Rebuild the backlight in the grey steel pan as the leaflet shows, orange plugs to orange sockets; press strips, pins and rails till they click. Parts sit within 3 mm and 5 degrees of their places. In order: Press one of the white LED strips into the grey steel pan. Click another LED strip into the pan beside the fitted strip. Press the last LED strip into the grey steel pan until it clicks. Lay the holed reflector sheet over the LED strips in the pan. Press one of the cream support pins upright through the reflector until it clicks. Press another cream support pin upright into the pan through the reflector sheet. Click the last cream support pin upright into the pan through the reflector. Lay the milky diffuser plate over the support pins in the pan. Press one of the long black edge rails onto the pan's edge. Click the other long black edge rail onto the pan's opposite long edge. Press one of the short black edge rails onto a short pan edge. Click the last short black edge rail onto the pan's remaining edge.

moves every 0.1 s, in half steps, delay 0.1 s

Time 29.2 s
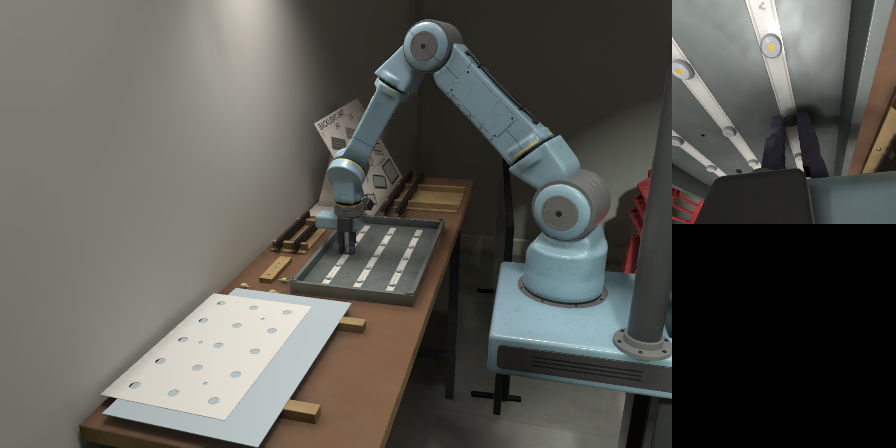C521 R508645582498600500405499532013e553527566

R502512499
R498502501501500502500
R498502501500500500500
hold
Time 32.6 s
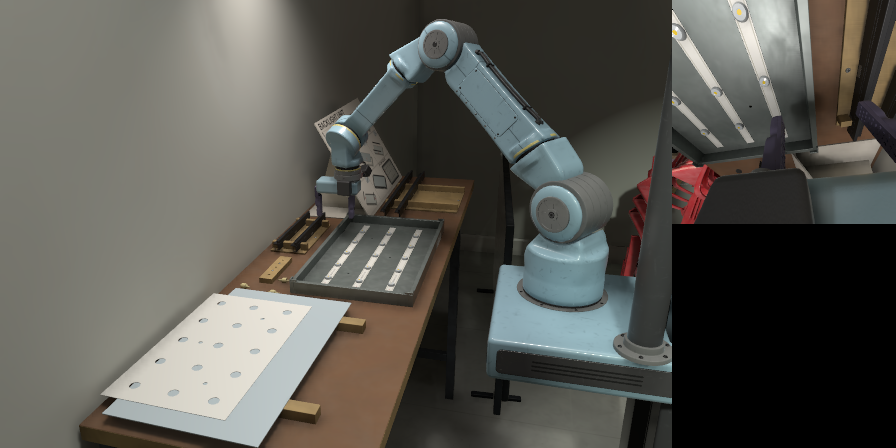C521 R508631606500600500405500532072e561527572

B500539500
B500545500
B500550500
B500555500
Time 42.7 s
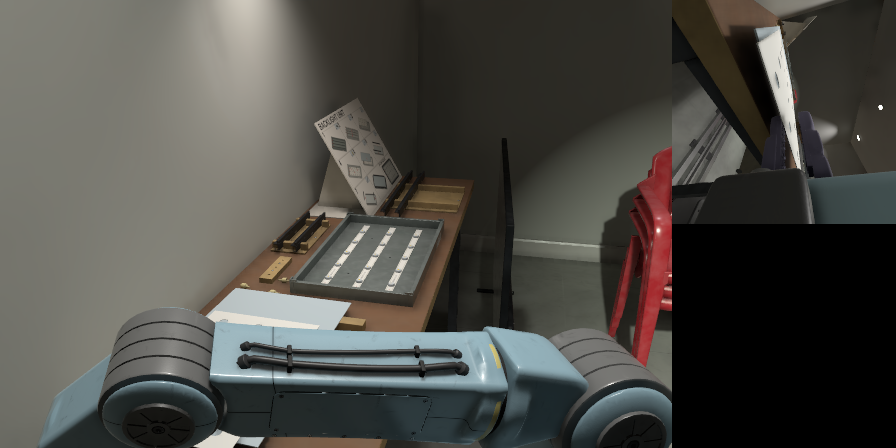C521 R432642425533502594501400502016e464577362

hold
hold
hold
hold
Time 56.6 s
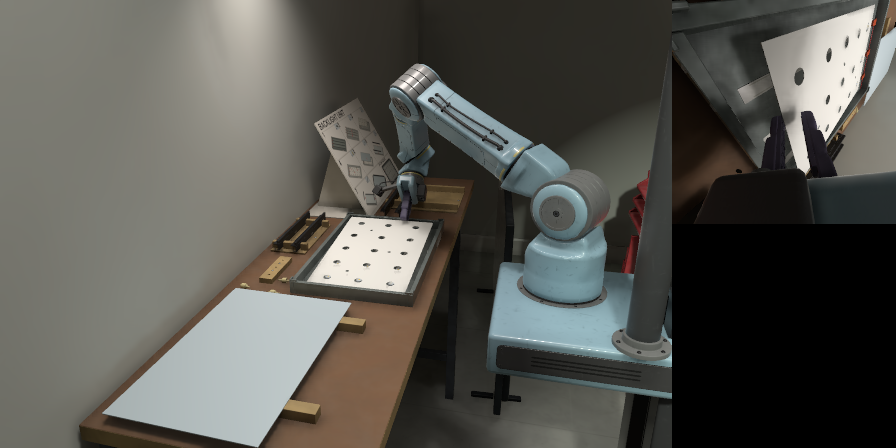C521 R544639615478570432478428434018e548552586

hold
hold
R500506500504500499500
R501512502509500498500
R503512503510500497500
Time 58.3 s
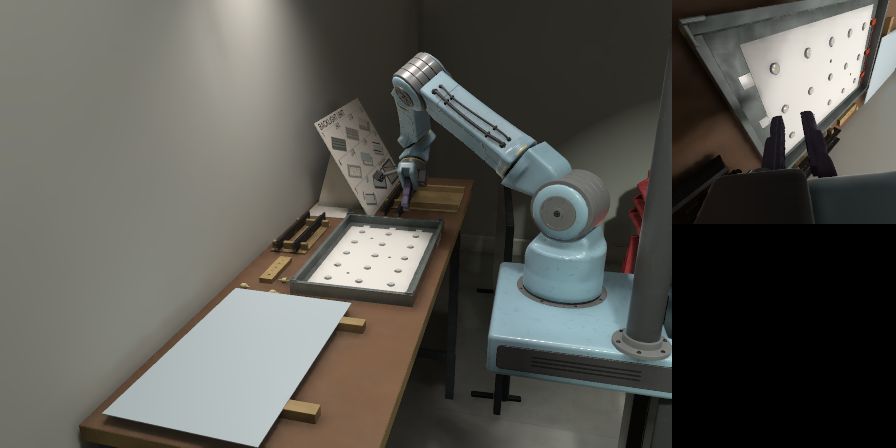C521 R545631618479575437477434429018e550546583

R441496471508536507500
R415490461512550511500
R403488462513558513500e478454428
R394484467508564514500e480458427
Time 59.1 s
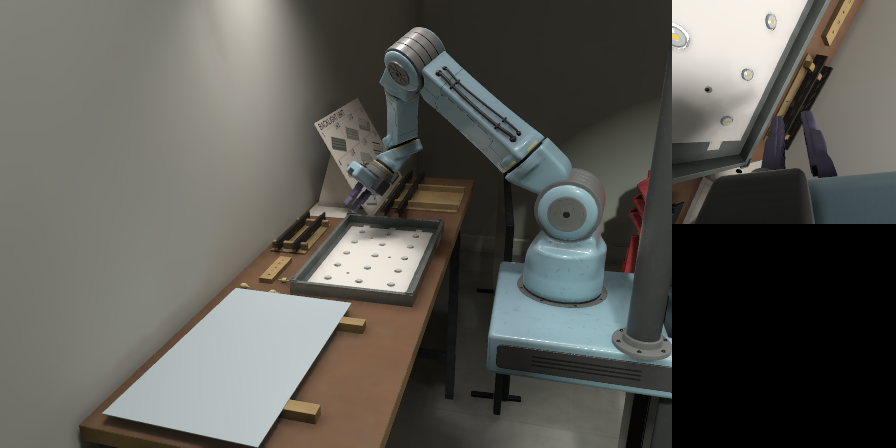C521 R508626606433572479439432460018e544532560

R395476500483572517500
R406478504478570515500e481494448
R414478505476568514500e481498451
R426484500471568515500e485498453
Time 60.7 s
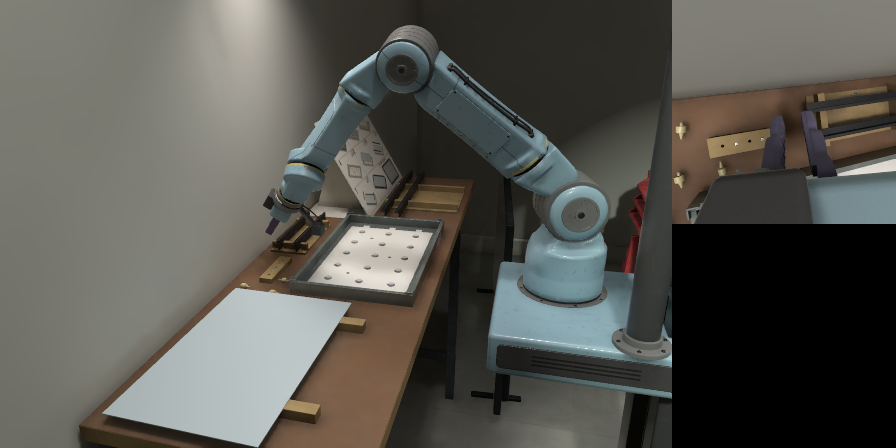C521 R461628574454581536529475592018e535529527

R458536403475518504500
R455536405478514505500
R457534411483512504500
R461528423484512503500
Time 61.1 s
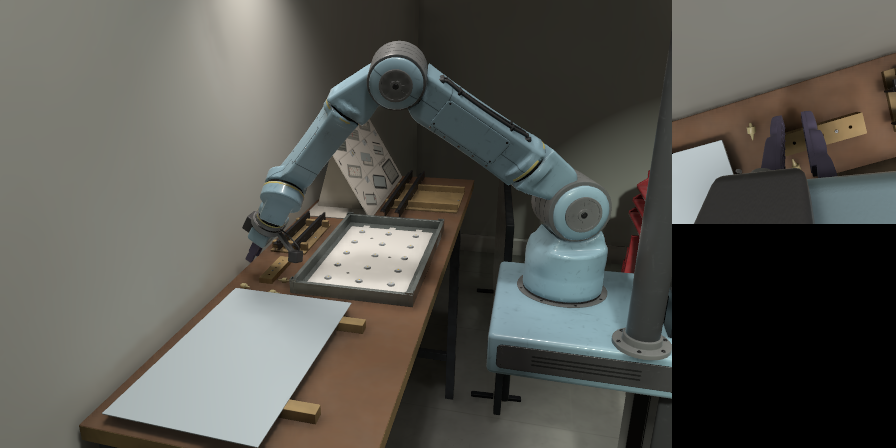C521 R451637551456586527543494590018e529536517

R472520443487510503500
R485510471
R495502491
hold
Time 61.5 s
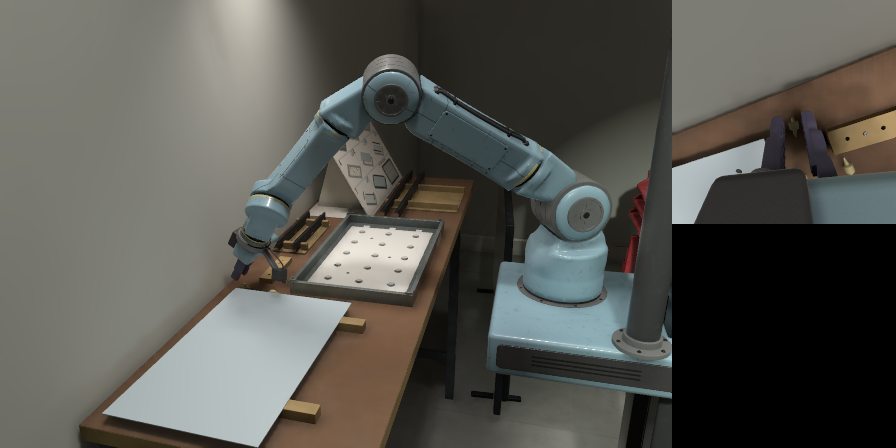C521 R447640543456587524548500588018e527539514

hold
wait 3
R501500502
hold
hold
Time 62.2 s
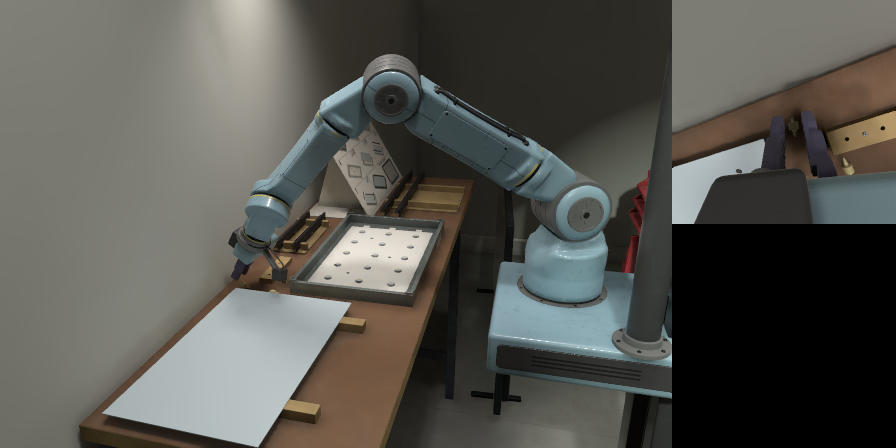C521 R447640543456587524547500588018e527539514

hold
R505512496497504497500
R512524493495508494500
R512526493495508494500
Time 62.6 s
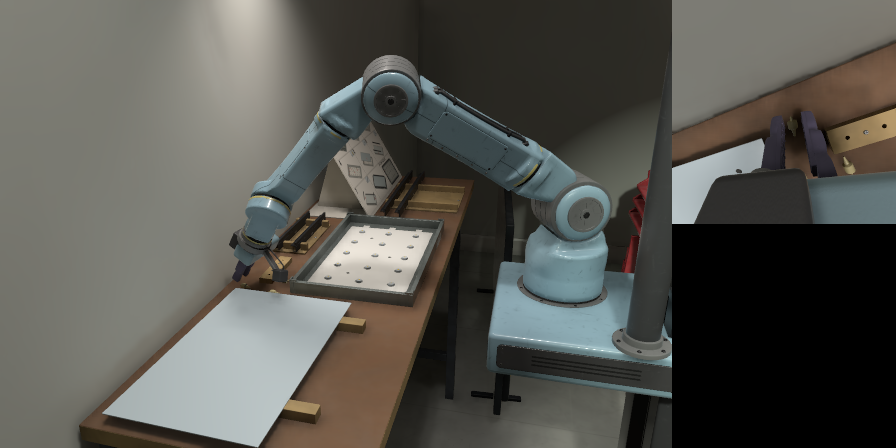C521 R448642543458588524549500587018e527540514

R509520495497506497500
R506514498
R503512500
hold
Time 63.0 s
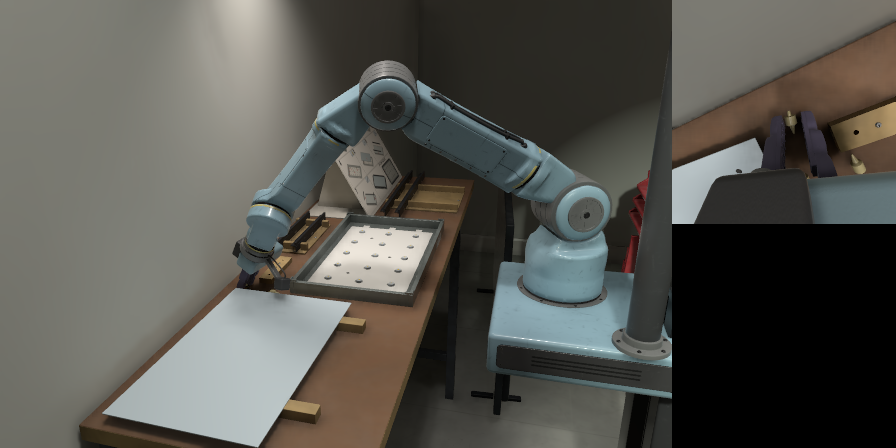C521 R450646542461589524552500585018e525542513

R500502500499500498491
hold
hold
hold
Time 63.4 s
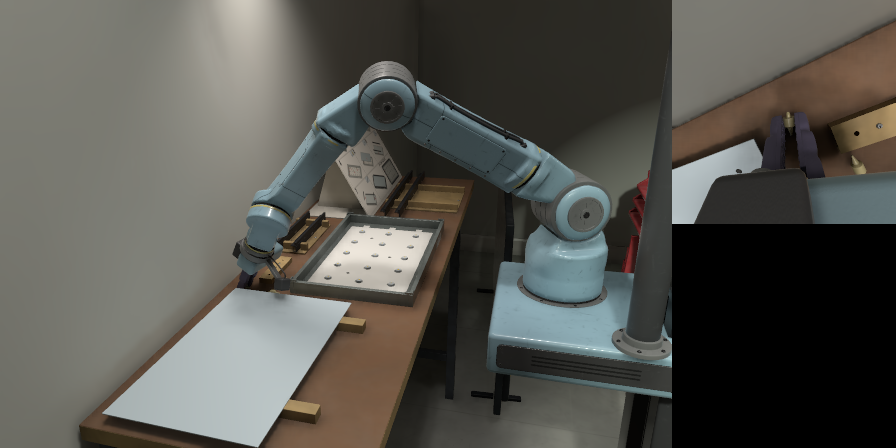C521 R450646542461589523552501585011e525542514

hold
R500502500500500500497
R500498500
R500476500
R504452502499502498500
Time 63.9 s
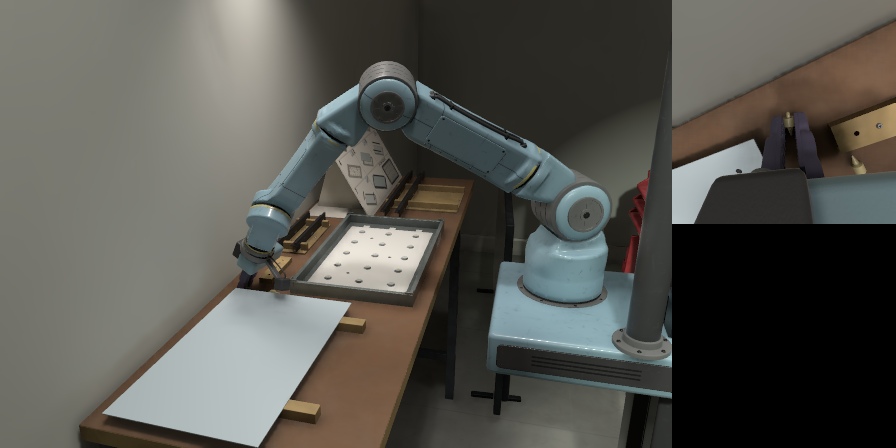C521 R450646542461589523552501585011e525542514

R518446506495508491500
R536460510487516480500
R561478515472530466500
R585492519461540454500
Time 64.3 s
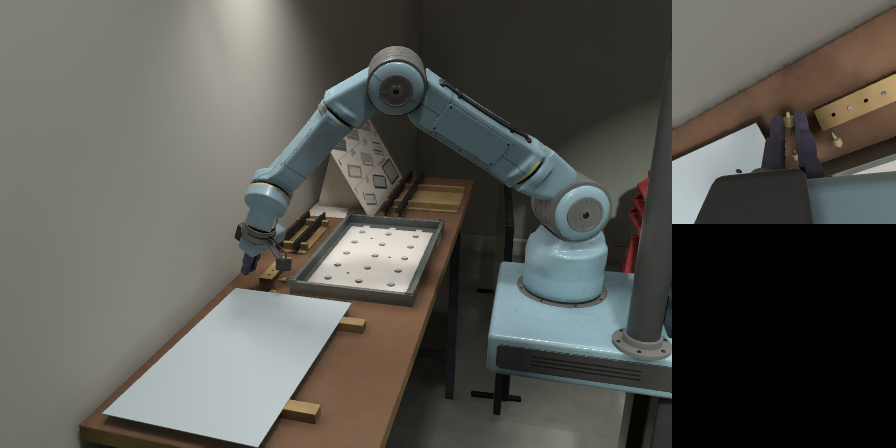C521 R454636543469593521557500582011e530535516

R600498522449546449500
R609498520439552449500
R613498519430556454500
R610498519423554459500
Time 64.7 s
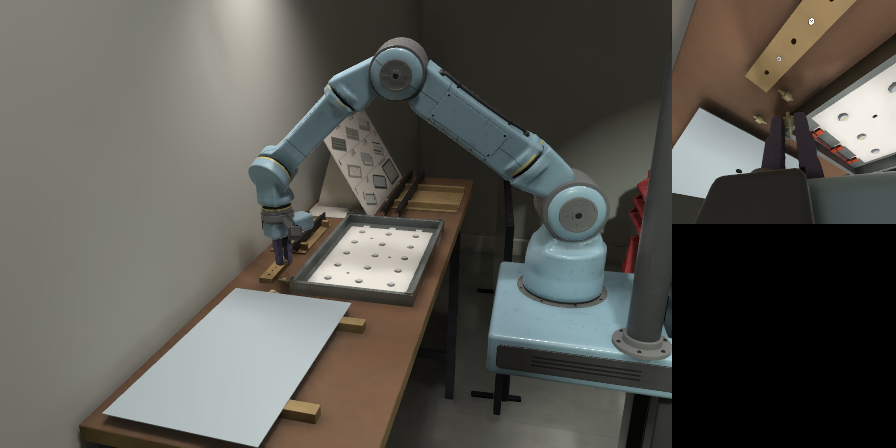C521 R475635547507599489582501557011e533533534

R605498519421554469500e539518638
R599498518420554477500
R582502516432544485500
R557510513447534491500
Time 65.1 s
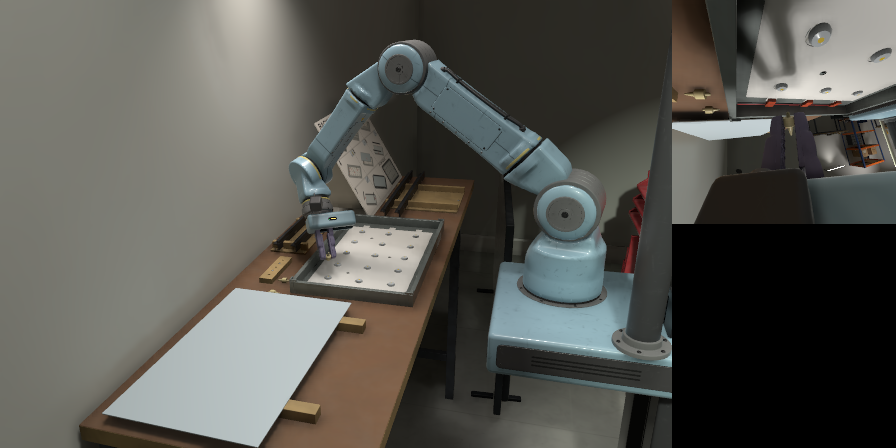C521 R500634552510569428599501515011e543537567

R533526507466520496500
R515542503
R503534500
R500516500
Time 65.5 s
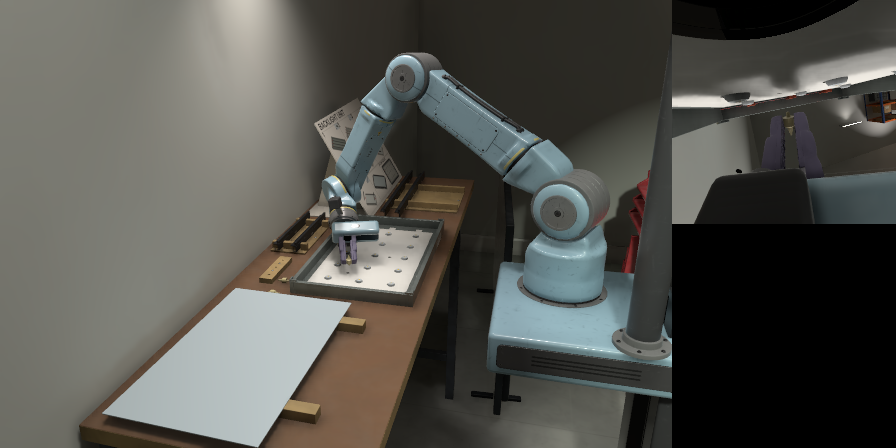C521 R506639553502553415600500503011e545544576

R501502502
hold
hold
R498502501
R495506507
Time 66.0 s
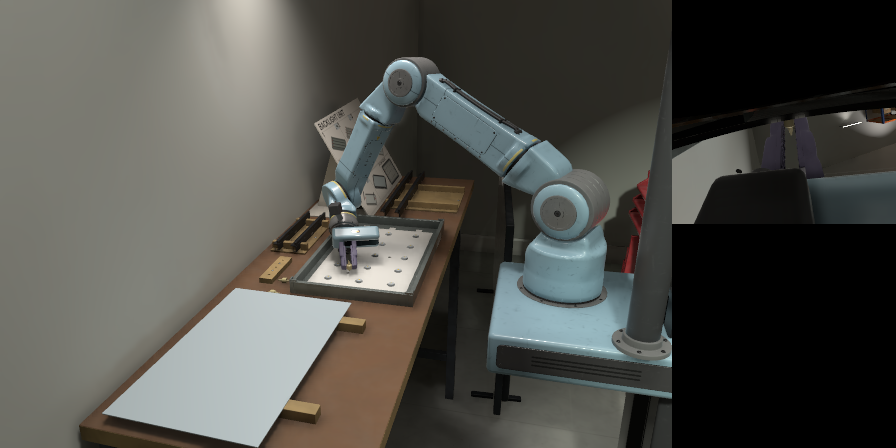C521 R506641554502553415600500503011e544545576

R495508507
R500506503
R500506500
R500506500
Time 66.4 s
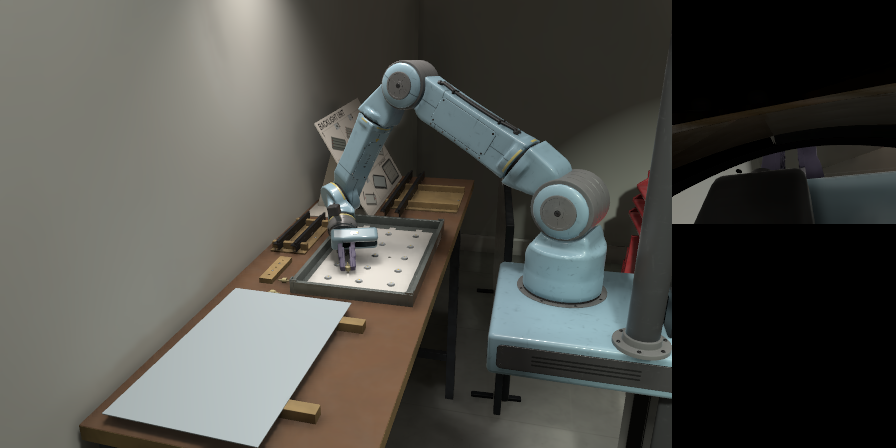C521 R505642555502553415600500503011e543546577

hold
R500500500500500500505
hold
R497500500
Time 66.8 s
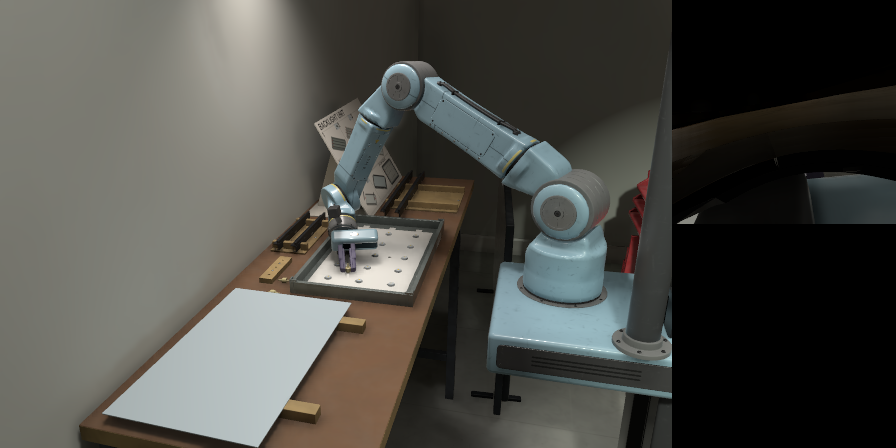C521 R505643555502553415600500503013e543547577

R497500500516500500500
R499498498540500502500
R499496496560500501500
R499492498574500502500
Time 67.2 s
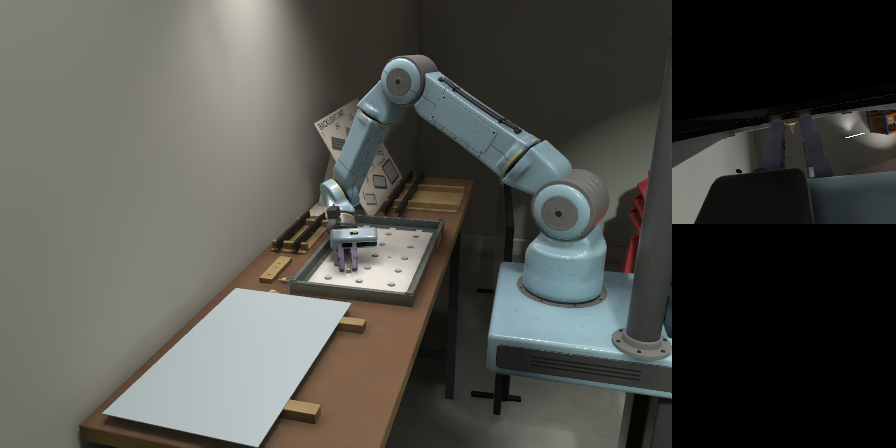C521 R505643554502568427600500503016e542537565

R498492501579500503500
R501490502578500501500e508436376
R503492503571500502500e508454391
R505496503558500502500e500474400
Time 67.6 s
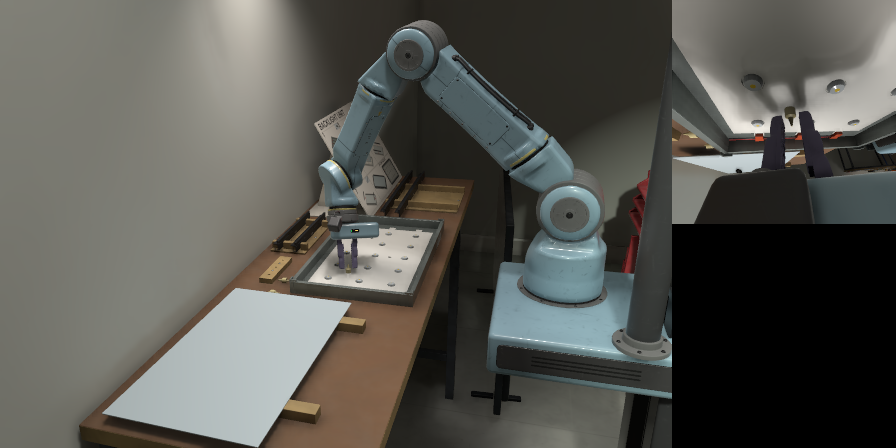C521 R505642554501595470600500503016e543525545

R505498506540500502500
R503498503520500499500
hold
hold
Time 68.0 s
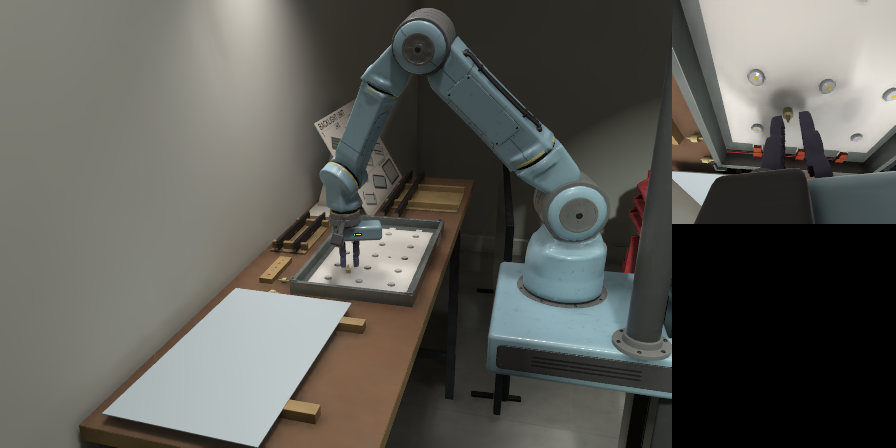C521 R506641555500600500600500503016e543521529

hold
hold
R500504500
R500506500500500500492
R500506500
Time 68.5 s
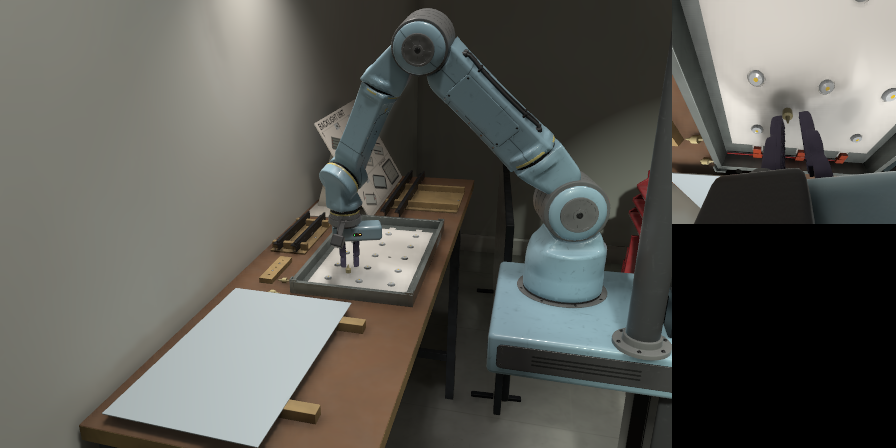C521 R506641555500600500600500503016e543522529

hold
R500504500
R499508498
R499512498
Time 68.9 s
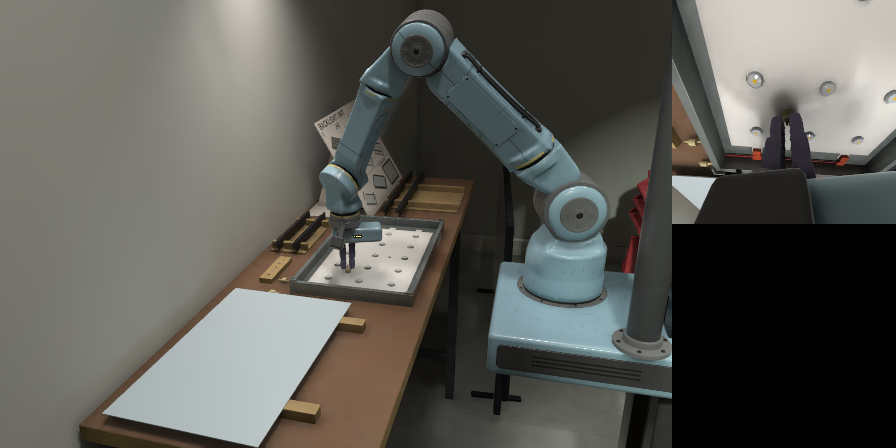C521 R506642555500600500600500503006e542522529

R500516500
R500520500
R500524500
R500524500
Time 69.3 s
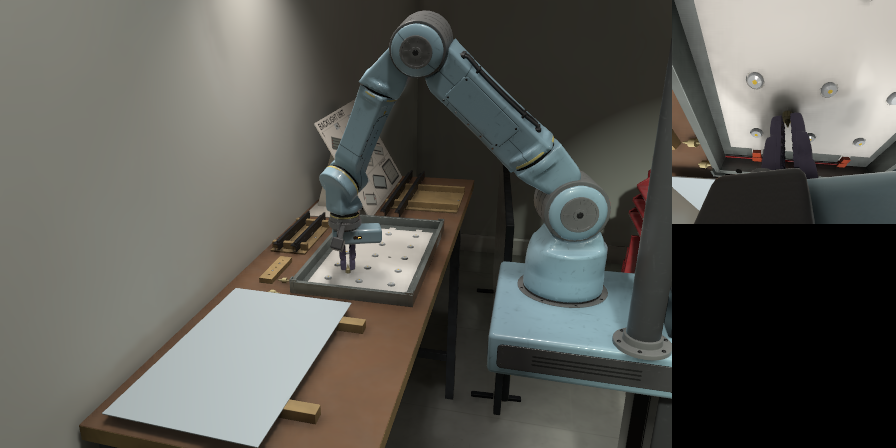C521 R506643555500600500600500503008e542523530

hold
hold
R500502500
R499480498500496500510
R488460497500478500500
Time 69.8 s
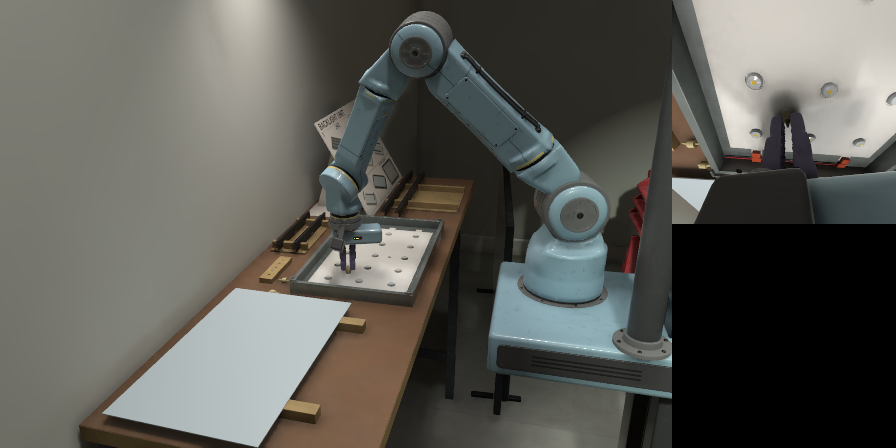C521 R506643555500600500600500503007e542523529

R469454494500456500500
R437476489500438500500
R408492481500428500500
R393500478500422500500
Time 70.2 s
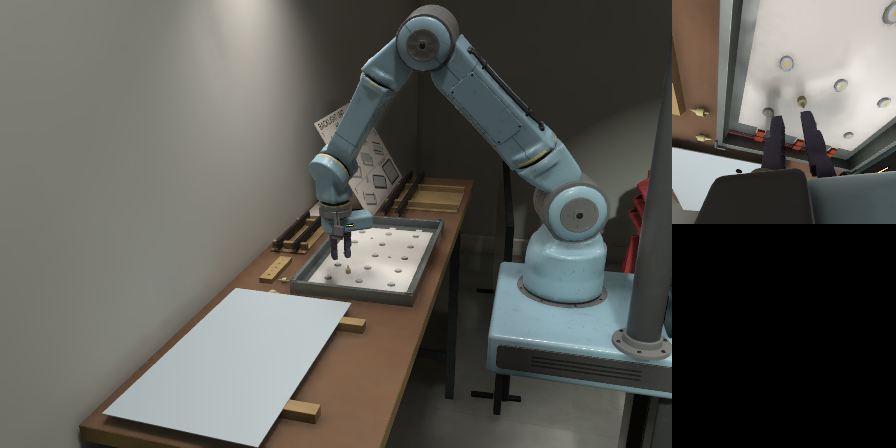C521 R499635554500600500595500532018e544521529

R392502477500422500500
R401508479500422500500
R414516482500422500500
R448526490500434500500
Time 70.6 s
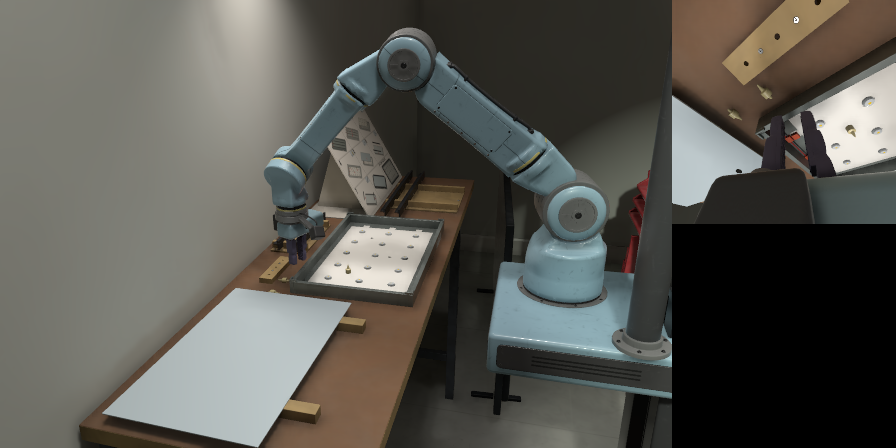C521 R476636549500600500560500580018e535530532

R480532498500450500500
R496522498498472501500
R499508498500490503500
R501500502
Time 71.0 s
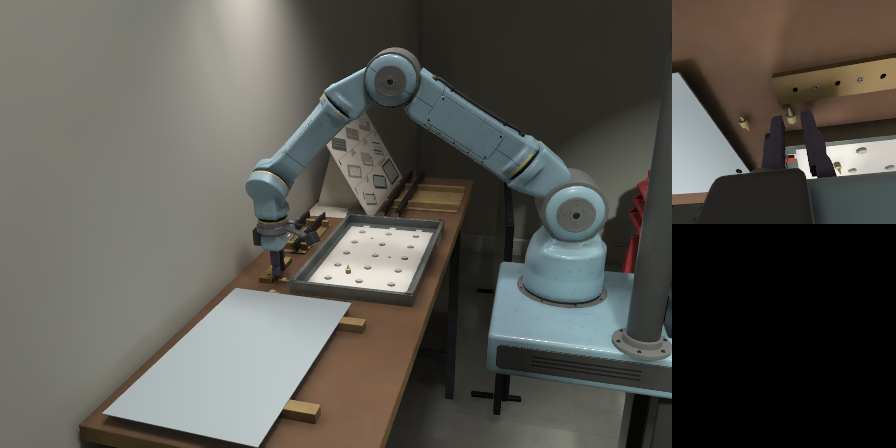C521 R469641547500600500525500597018e530537536

hold
R503502500
R512512496500498500500
R521524494500494500500
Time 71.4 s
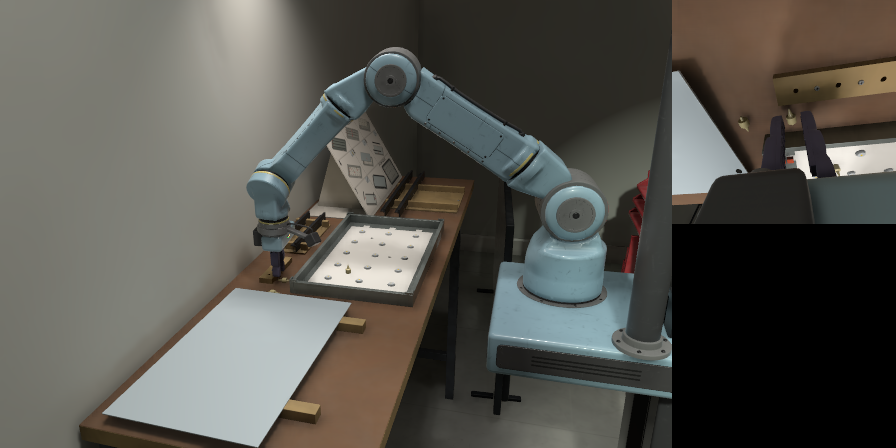C521 R469641547500600500524500597018e530537536

R516524497
R506518501
R501510502
R500504500502500499491
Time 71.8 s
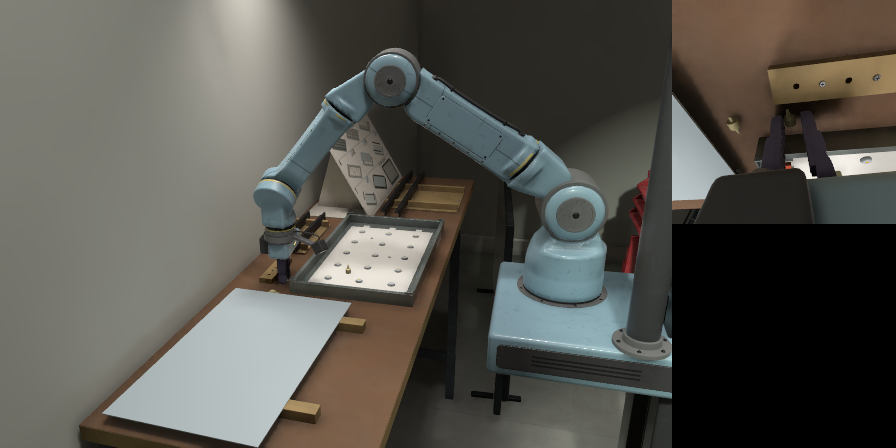C521 R472646547499600500522500598018e530537536

hold
hold
hold
hold
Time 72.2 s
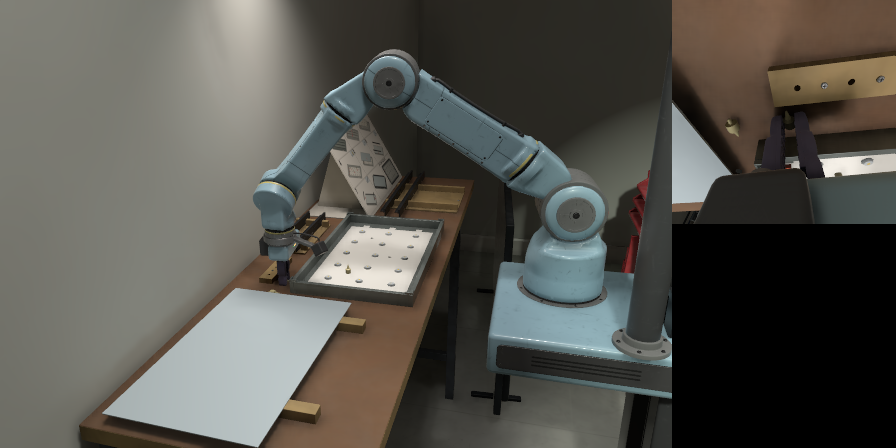C521 R472646547500600501522499598011e529538535

hold
R500496500
R501474502
R505454503
R523450512498508501500
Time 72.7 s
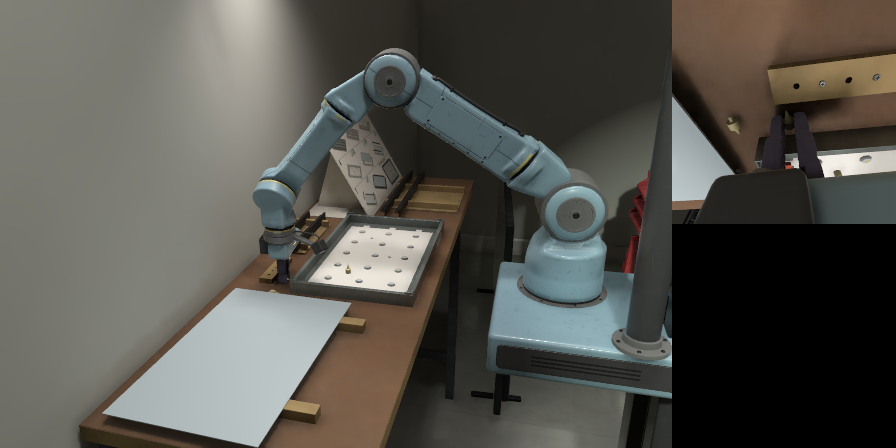C521 R472644547500600501522499598011e530537535

R543460525500520500500
R566476537499532498500
R583488546499538498500
R593494551500542500500
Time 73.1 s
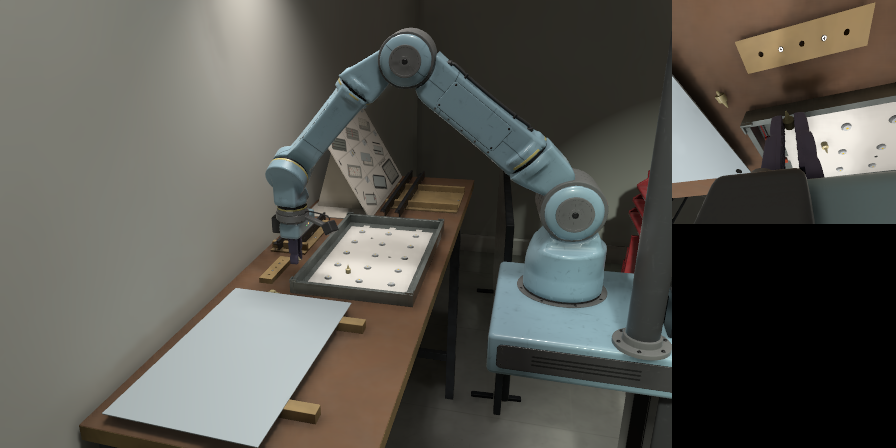C521 R481635552500600500535500594011e538528537

R593494549500542500500
R591496550500542500500
R591498553500542500500
R591500550500542500500
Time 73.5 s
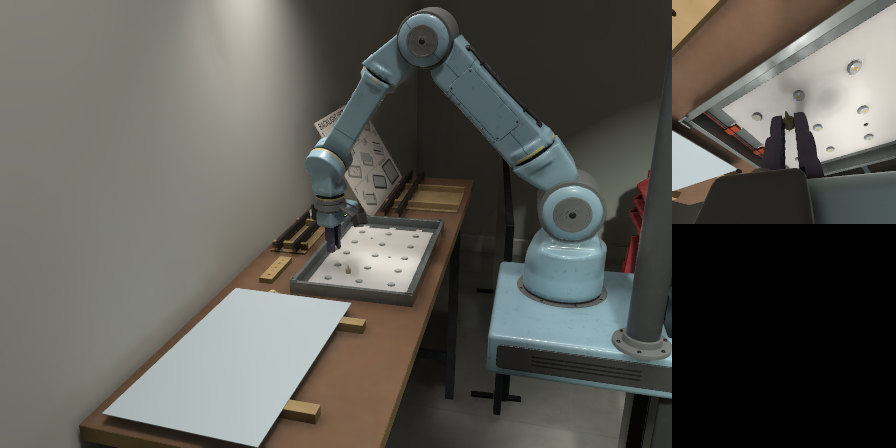C521 R501634563500600500563500578011e548520541

R591502550500542500500
R591504550500542500500
R590506548500540500500
R574512541500534500500
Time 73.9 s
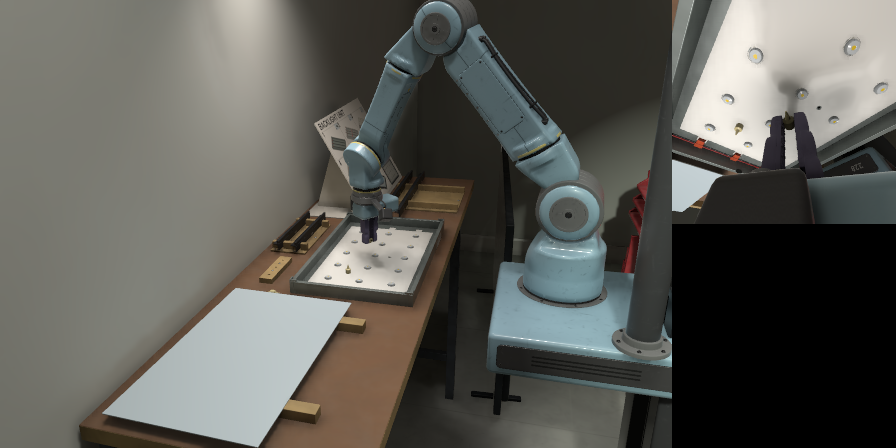C521 R521635574500600500585500553011e556515546

R552520530499524498500
R528534516500514497500
R509542505
R500536500500500500500
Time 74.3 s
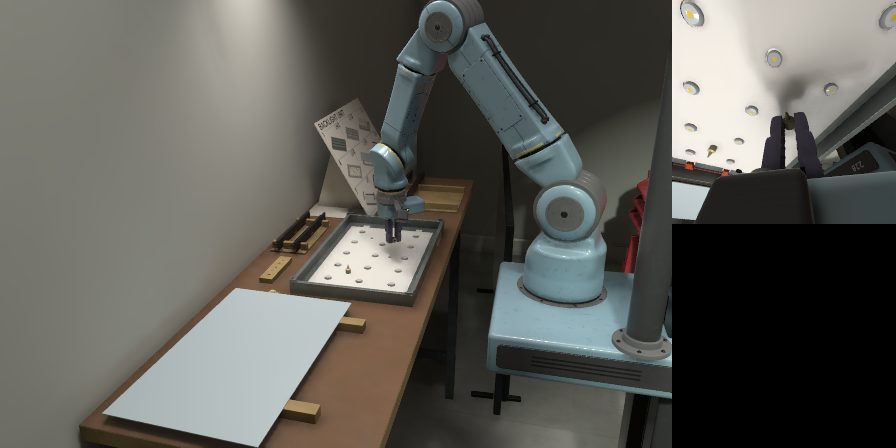C521 R533639581500600500593500536011e558516552

R500524500
R500510500
R499502498500500500507
R497502500
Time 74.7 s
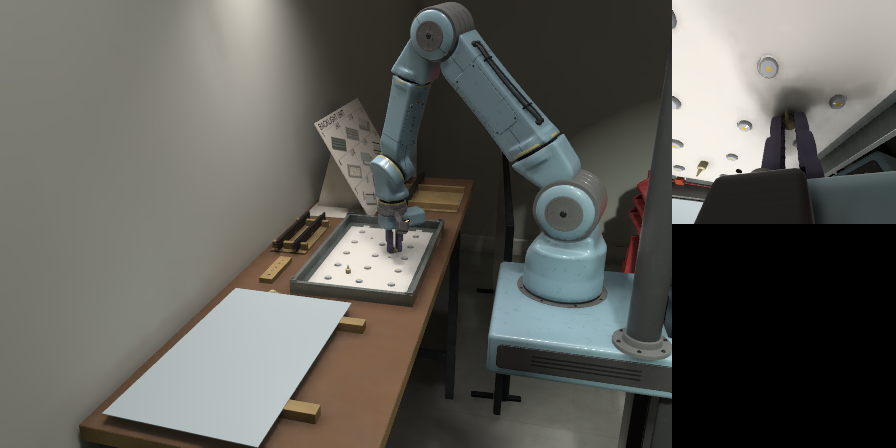C521 R533645581500600500593500536011e555519555

R496500498497500500500
R499496496481500492500
R502492493463500486500
R501494494449500482500e515530573
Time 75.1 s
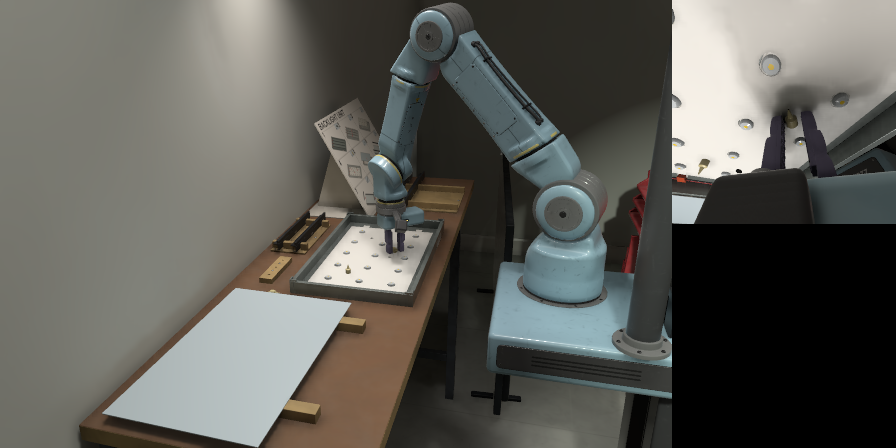C521 R533644580503600494593500536018e555520557

R500496497444500478500e520546599
R501496502441500478500e525562611
R501496502441500478500e519574603
R500496503443500477500
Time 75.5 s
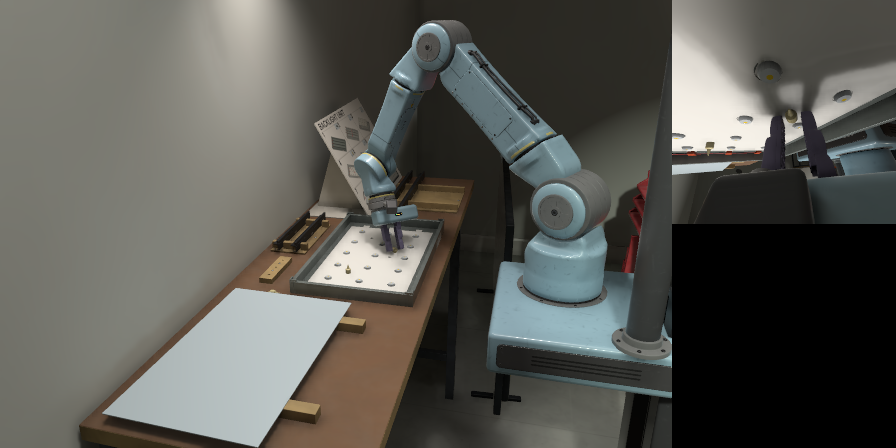C521 R533643580517588455593500536018e559529576

R498496504448500480500
R498498504456500484500
R501500502474500490500
R499500498489500496500
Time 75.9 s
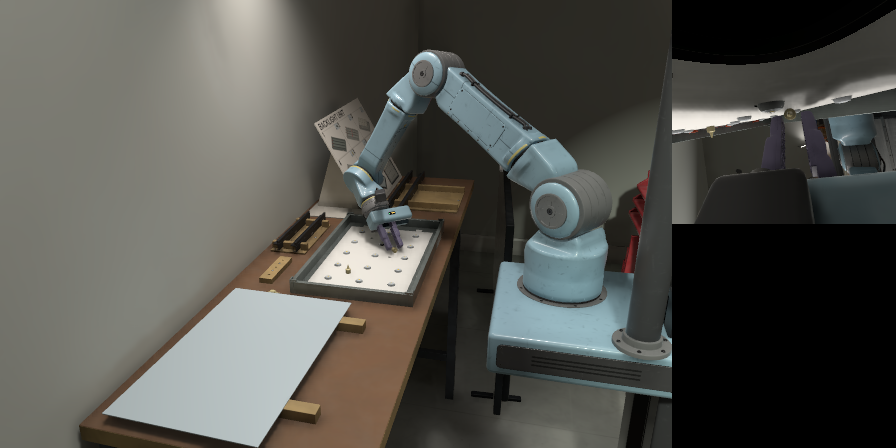C521 R533642581529561426593500536018e559545591

hold
hold
R502506499500502500500
R503508497
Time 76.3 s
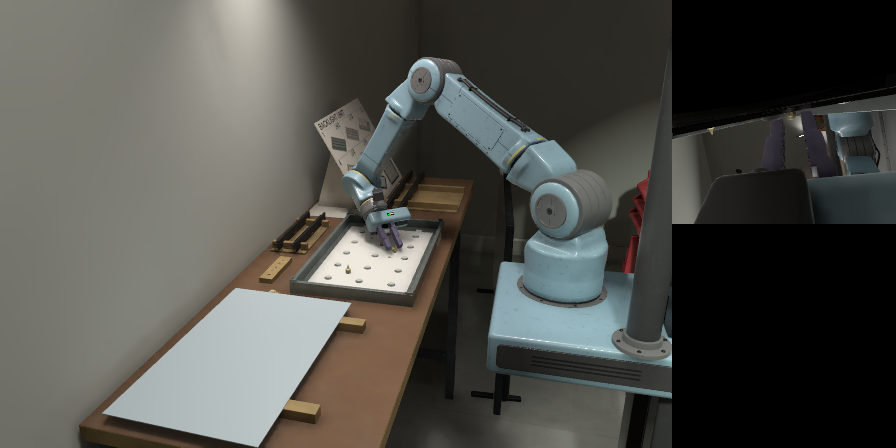C521 R533642581530557423593500536018e559547592

R503506500500502500500
R502502499501502502491
hold
R500500500500500500500
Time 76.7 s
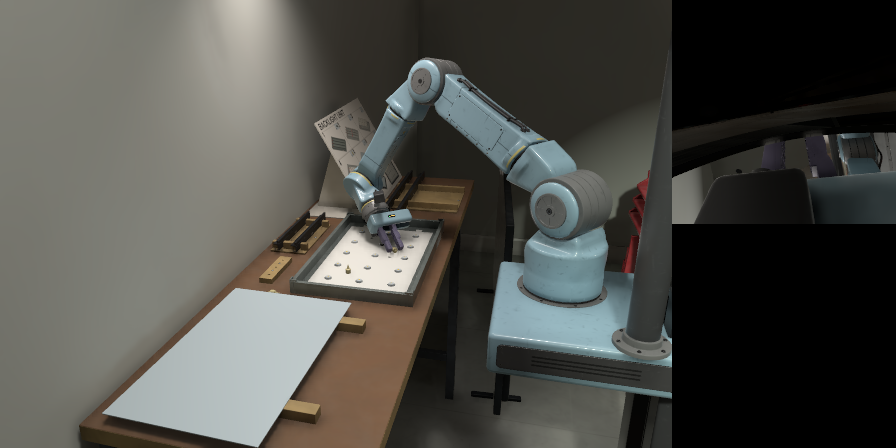C521 R533643580528557423594500534018e559548592

hold
hold
R500500500500500500497
R500498500
